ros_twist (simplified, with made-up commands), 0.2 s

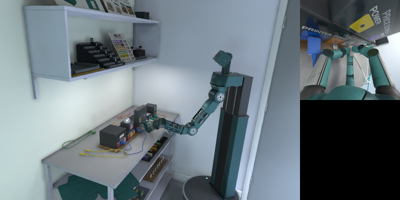R 602 -237 891, 4 -94 -35, -90 -19 40, 8, tips 0 -8 150, 13 7 152, -13 7 152. Base. Camera 1141 1411 1671, -32 -90 -30, -95 32 4

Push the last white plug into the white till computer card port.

twist: {linear: {x: 0.014, y: 0.002, z: 0.009}, angular: {x: 0.00, y: 0.00, z: 0.00}}
gripper: {position: 0.000}
thumb: {thumb_x: 0.000, thumb_y: 0.000, thumb_z: 0.000}
index: {index_x: 0.000, index_y: 0.000, index_z: 0.000}
middle: {middle_x: 0.000, middle_y: 0.000, middle_z: 0.000}
cmd_vel: {linear: {x: 0.000, y: 0.000}, angular: {z: 0.00}}
